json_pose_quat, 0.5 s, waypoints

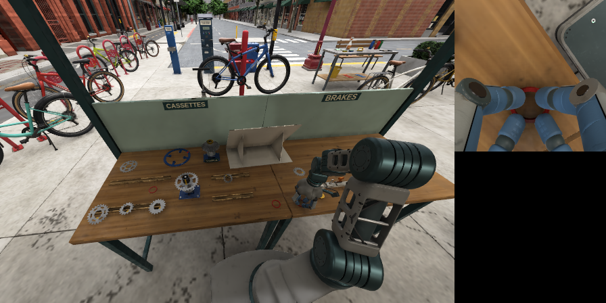R 372 -279 19, 0 0 -100, -12 99 0, 22, tips 0 -21 157, 20 0 157, 0 21 158, -21 0 157. Base. Head -8 42. Camera 22 152 724, 74 -10 -67, -14 -99 0
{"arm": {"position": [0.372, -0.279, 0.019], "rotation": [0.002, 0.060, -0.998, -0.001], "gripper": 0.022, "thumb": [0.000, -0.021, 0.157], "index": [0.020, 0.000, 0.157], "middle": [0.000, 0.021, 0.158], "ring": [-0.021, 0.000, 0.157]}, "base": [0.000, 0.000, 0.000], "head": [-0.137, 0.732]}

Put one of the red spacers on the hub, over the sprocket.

{"arm": {"position": [0.385, -0.231, 0.054], "rotation": [0.002, 0.059, -0.998, -0.001], "gripper": 0.007, "thumb": [0.000, -0.012, 0.154], "index": [0.008, 0.000, 0.152], "middle": [0.000, 0.008, 0.151], "ring": [-0.009, 0.000, 0.152]}}
